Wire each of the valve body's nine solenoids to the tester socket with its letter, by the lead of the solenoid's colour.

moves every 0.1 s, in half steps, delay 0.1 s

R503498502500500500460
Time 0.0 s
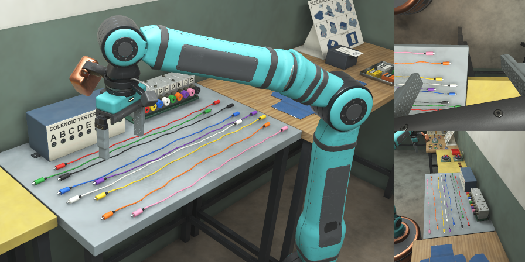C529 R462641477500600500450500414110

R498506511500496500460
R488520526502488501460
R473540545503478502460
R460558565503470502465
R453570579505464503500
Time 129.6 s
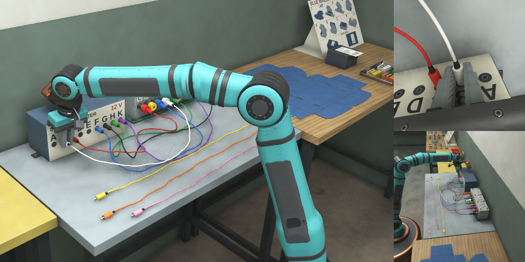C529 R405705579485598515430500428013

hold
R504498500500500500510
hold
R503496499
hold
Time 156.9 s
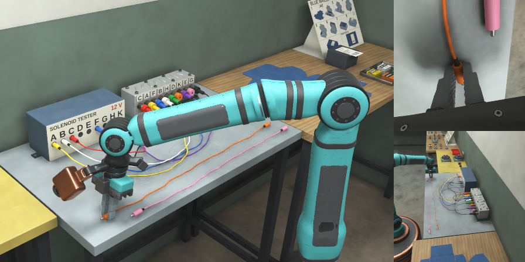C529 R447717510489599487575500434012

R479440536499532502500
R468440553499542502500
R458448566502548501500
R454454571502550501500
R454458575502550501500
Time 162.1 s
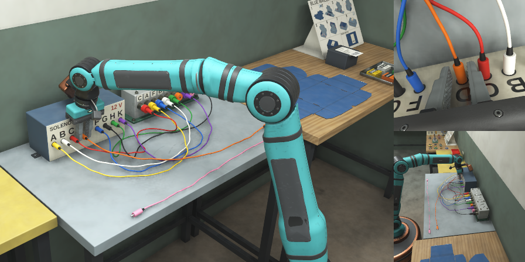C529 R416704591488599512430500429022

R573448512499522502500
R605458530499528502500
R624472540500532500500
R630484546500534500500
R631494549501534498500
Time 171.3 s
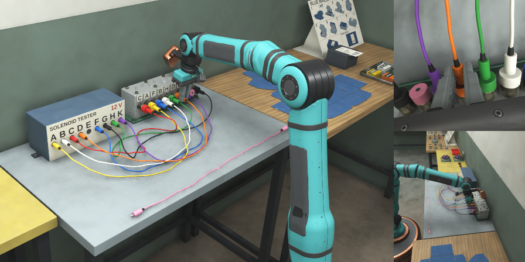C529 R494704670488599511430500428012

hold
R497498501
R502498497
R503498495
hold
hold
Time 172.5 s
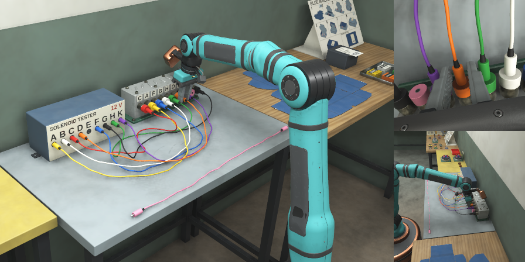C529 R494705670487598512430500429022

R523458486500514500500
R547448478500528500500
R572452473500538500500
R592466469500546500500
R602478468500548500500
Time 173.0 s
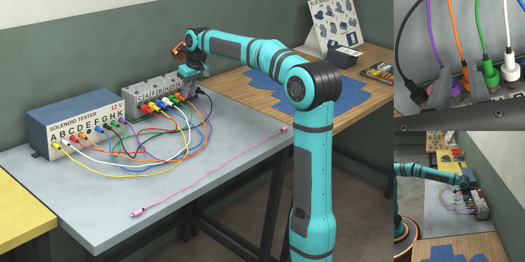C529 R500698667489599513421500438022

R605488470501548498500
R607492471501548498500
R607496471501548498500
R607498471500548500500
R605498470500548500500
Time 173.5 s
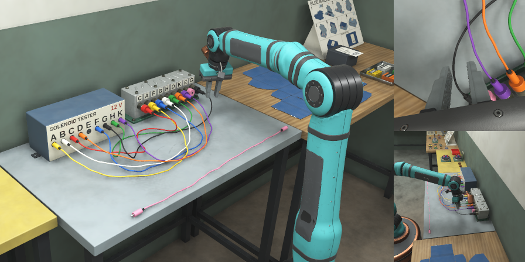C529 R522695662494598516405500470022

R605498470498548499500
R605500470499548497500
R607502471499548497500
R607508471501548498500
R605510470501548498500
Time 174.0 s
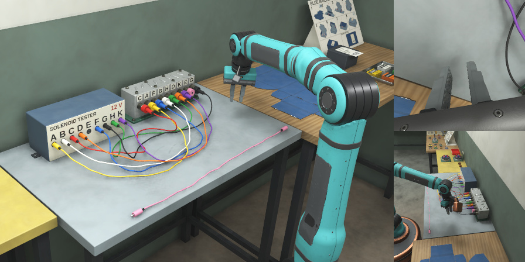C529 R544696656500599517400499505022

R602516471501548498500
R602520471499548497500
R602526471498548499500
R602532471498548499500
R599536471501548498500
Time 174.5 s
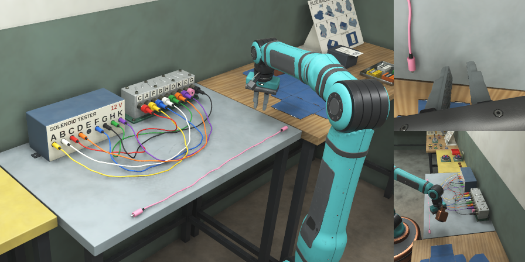C529 R566700651506599516408500539022

R594540473501546498500
R583536475501540498500
R568530480501534498500
R545518486498522499500
hold
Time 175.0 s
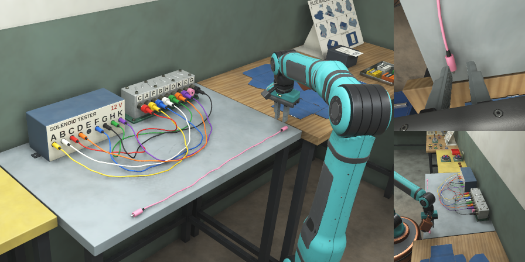C529 R586708645511599513426499568022

hold
hold
hold
R499512497501496498500
R499526497501494498500
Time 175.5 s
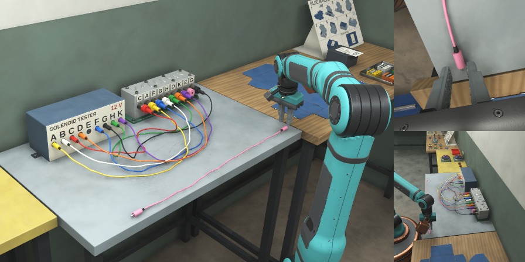C529 R588709645512599512428500570022

R499538497
R501536498
R501528498
R500518496
R499508497
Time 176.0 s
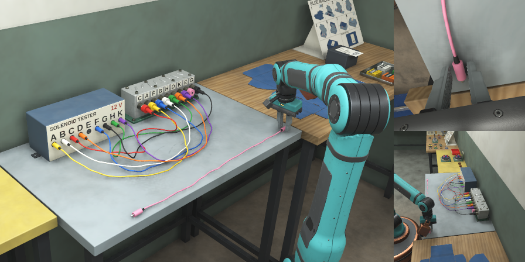C529 R588716645512598512427501568022

R499502497
hold
R501498498502500501478
hold
hold
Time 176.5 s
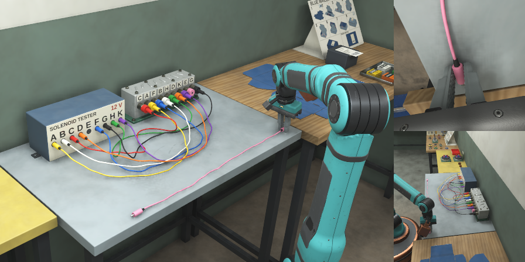C529 R587717645512598513427500568013

hold
hold
hold
R494476501500492500500
R485456509500482500500
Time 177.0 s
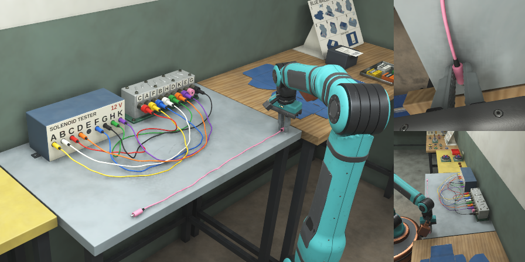C529 R587717645512598513426500568012

R467442522500470500500
R448444536500460500500
R435448546500456500500
R427454550500452500500
R424458551500452500500
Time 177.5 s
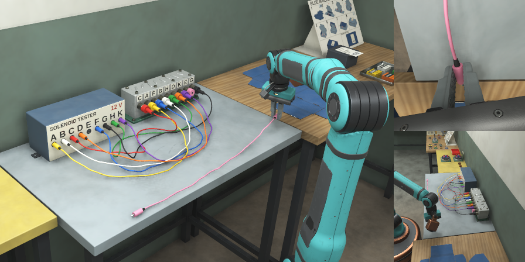C529 R578707652509598515412501548012

R423462550501452503500
R419466548501452503500
R417470544501452503500
R412474541502452501500
R410478537502452501500
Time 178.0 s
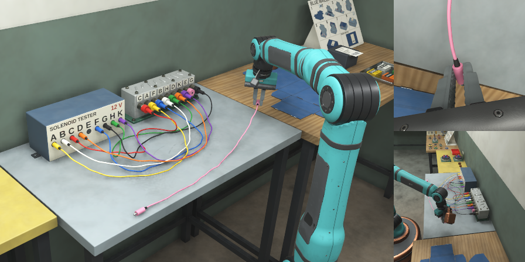C529 R559699663502599517401500510012

R407482533502452501500
R405486529500454500500
R403488525500454500500
R402492523499452502500
R403494521501452503500
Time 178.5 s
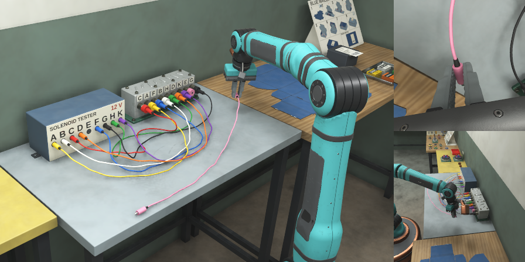C529 R541697669498598517402501479012

R403500518501452503500
R402502520502452501500
R402508520500452500500
R405514525499452502500
R414524526499454502500
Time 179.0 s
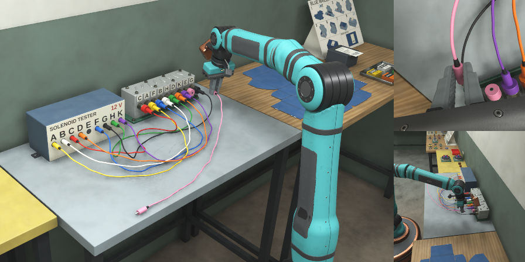C529 R520698674492599515416501446012

R432532525501462503500
R453536522502472501500
R476526515502484501500
hold
R498502499
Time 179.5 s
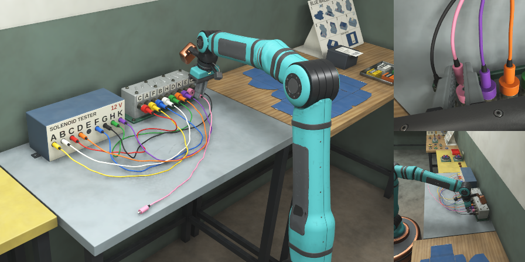C529 R508704679488598513430500429012

hold
hold
hold
R496496502
R491496506
R488496511
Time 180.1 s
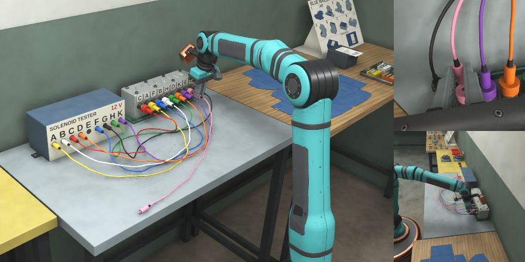C529 R508704679488598513430500428012

R487498513
R487498513
R485498512
R485498512500500500500
R485498512
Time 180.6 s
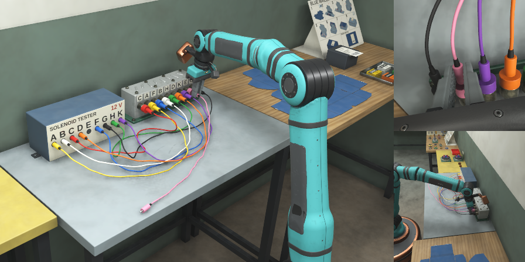C529 R506704682488599512430500428012

hold
hold
hold
R497498501
R502498497
R503498495
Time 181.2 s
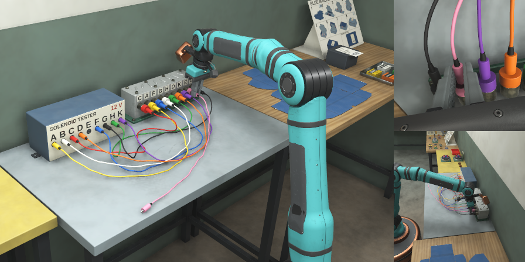C529 R505704682489599511430500428012

hold
hold
R500498496500500500510
hold
hold
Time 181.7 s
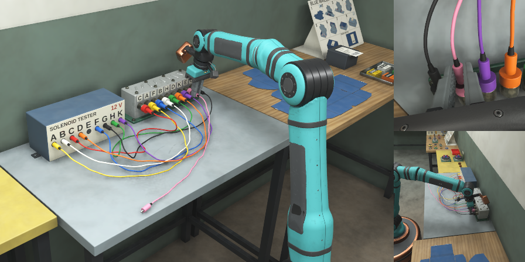C529 R505705682488599512430500428022

hold
R502492497
R505476489500494500500
R506456475500488500500
R502448442502478501500
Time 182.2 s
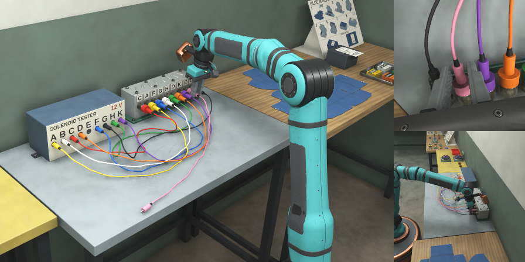C529 R506702680488599512432500427022

R492450409502470501500
R482464381500464500500
R476476371500462500500
R473490366497460501500
R473494366499460502500
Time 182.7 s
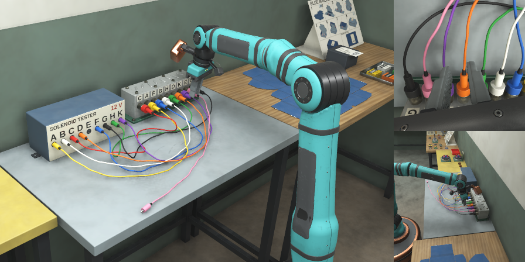C529 R503695661485598509450501414022

R471498365499458502500
R469498363500458500500
R469498363498458499500
R468496365498460499500
R470498366497460501500
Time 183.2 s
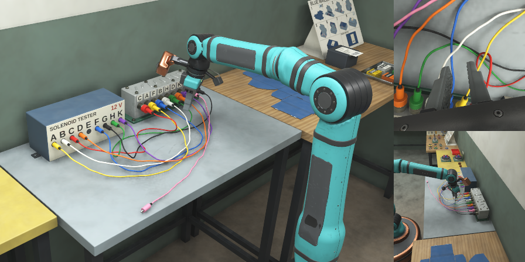C529 R496695630484599504481501402022

R471498365499460502500
R469498363499460502500
R469498363499458502500
R468498365497458501500
R470496366497458501500
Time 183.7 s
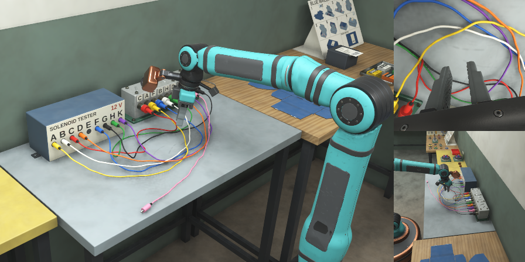C529 R491695604483599499508501400022

R470498366498460499500
R471496365500460500500
R469498363499460502500
R468500365499458502500
R470504366497458501500
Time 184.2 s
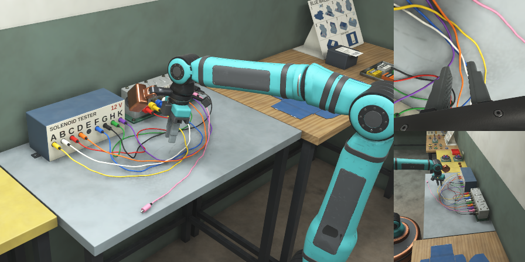C529 R484695576484599495537501407022

R470510366497460501500
R471516367497460501500
R471522367497460501500
R472530370498458499500
R472536370498458499500
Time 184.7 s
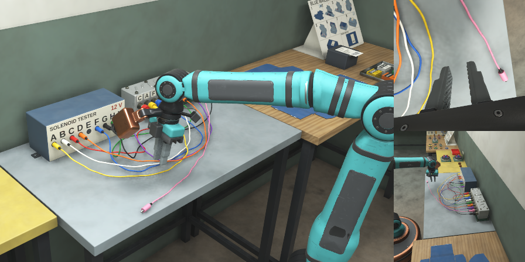C529 R478698548487599490563500422022

R473542376499460502500
R474544381499462502500
R480540399497468501500
R484530421497474501500
R491518451
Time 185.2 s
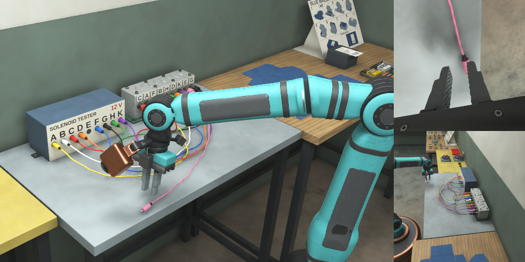C529 R473707524490599487582500442022

hold
hold
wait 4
R502498501
hold
hold
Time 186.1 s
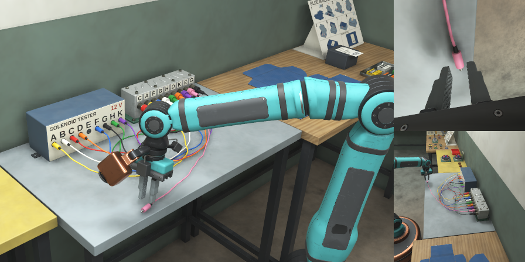C529 R472709520491598485584500446022

R503512502
R503526502500502500500
R503536502
R502536501
R502528501
R502520501
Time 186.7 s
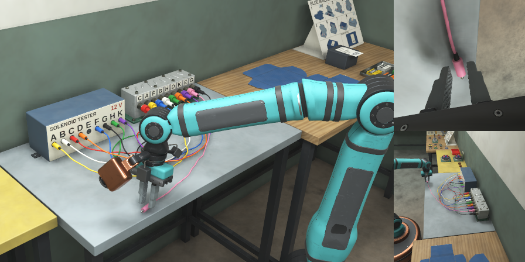C529 R472715520491598485584500445022

hold
hold
hold
R503498499500500500478
hold
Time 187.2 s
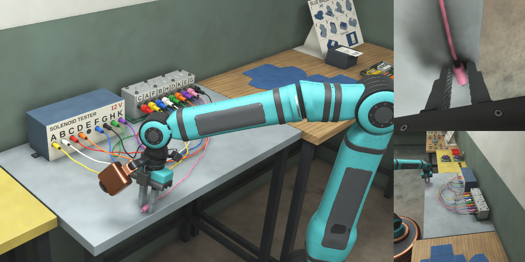C529 R472717520491598485584500445022

hold
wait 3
R496476507500510500500
R489456514500520500500
R475444531500532500500
R463446545500540500500
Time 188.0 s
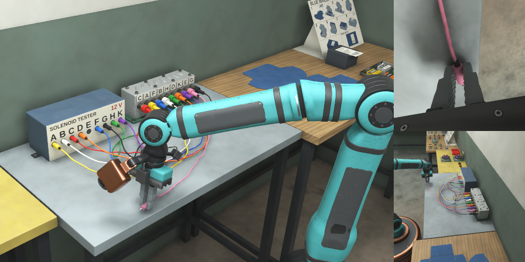C529 R472714521490598486581500441012

R454452556500546500500
R451458561502550501500
R449462565502550501500
R448464566502550501500
R448466569502550501500
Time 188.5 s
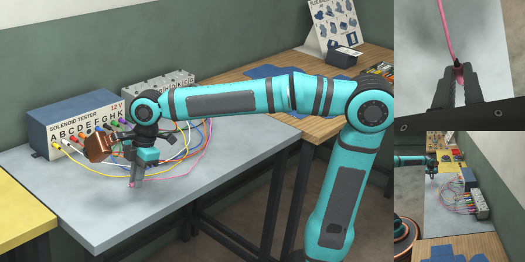C529 R462705532486598489558499418012

R448472569502550501500
R452474571502550501500
R452478574502548501500
R454480575500548500500
R456484576500548500500
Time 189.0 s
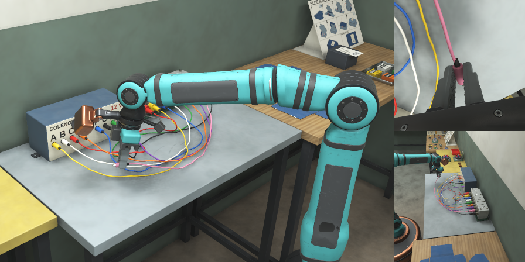C529 R451699547483598495525500403012

R456486579502550501500
R460490581503550499500
R461492582503550499500
R461496582500548500500
R461498582502548501500
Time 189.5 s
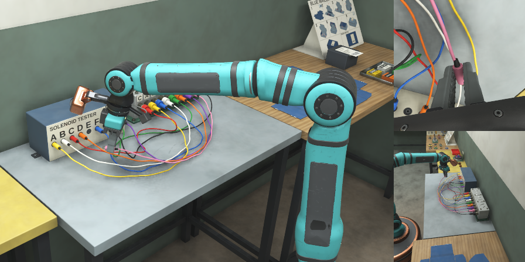C529 R441697564483599502488500401012

R462500580502550501500
R461502582502550501500
R462508580500550500500
R461516579500548500500
R459522574501548498500
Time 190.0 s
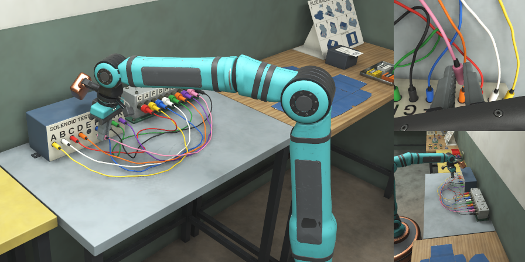C529 R433697581485599508454500411012

R464532560503540499500
R472536544502532501500
R482528524502518501500
hold
hold
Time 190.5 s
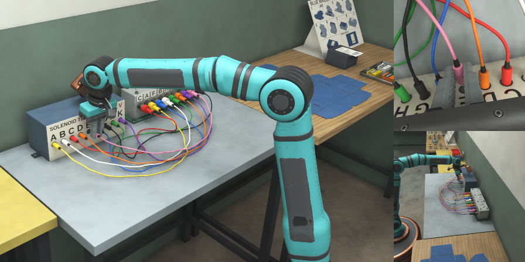C529 R425704593488599512431500428012

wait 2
R503498499
hold
R498498503
R495496508
R490496512
R489498514
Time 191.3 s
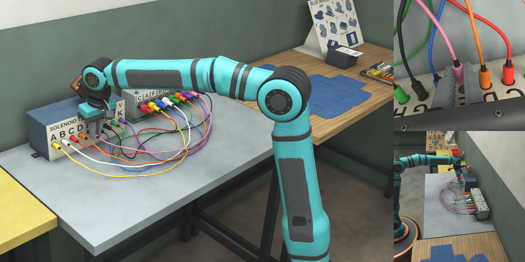C529 R424705594488599512431500428012

R487498513
R487498513
R486498515
R486498515
hold
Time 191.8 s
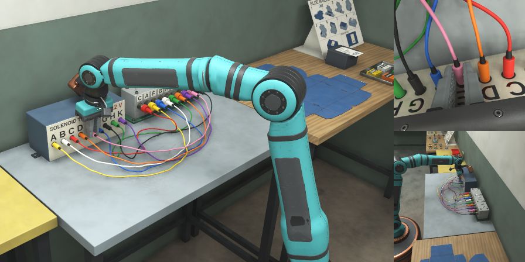C529 R422704596489599511430500428012

R492500509
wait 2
R498500503
R504500498
hold
R504498498
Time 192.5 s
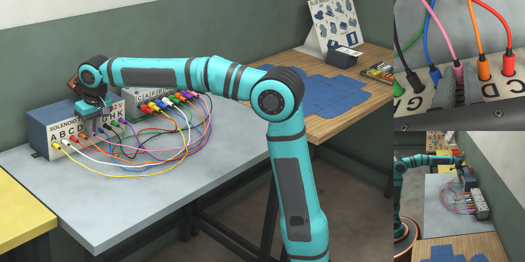C529 R422704596489599512430500428012

hold
hold
R504498498500502500510
hold
hold
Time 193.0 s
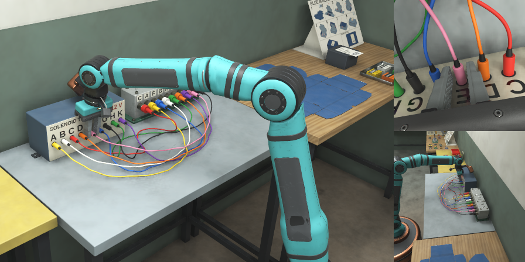C529 R422705596488599512430500428022

hold
R504486498
R509464494
R521436482
R537414465
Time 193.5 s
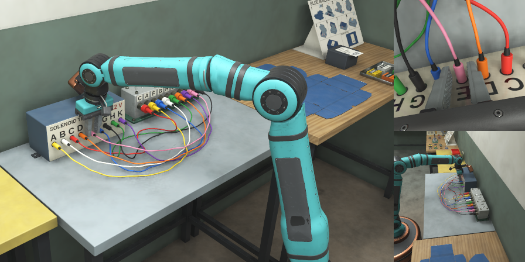C529 R423700595488599512430500429022

R554406447500500500540
R568406432500500500540
R578414424500500500540
R582422422500500500540
R575434427500500500540
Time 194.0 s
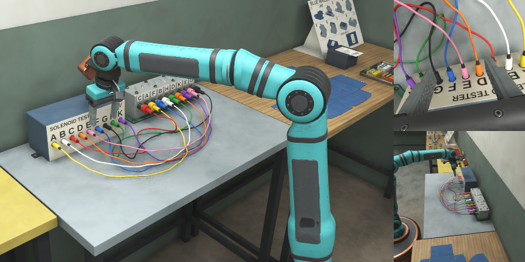C529 R435683583488598512430500429079

R562446440500500500521
R543464459
R524480477
hold
hold
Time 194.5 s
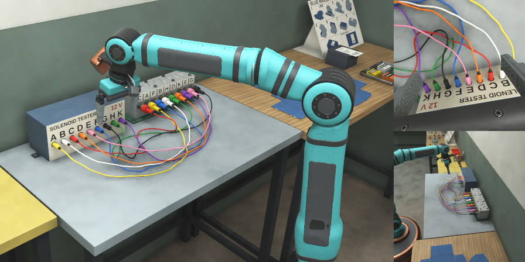C529 R445675573488598513430500429110

hold
hold
R503496499
hold
R503496499
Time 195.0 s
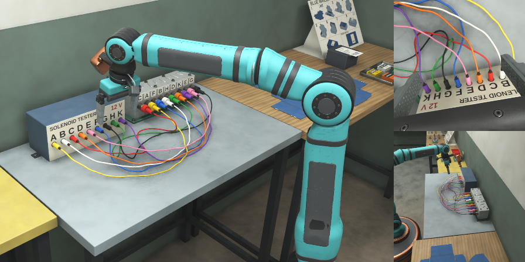C529 R445675573488598512430500429110

hold
hold
hold
hold
hold
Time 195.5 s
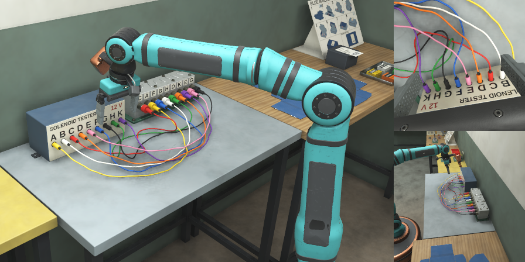C529 R445674573488598512430500429110

done
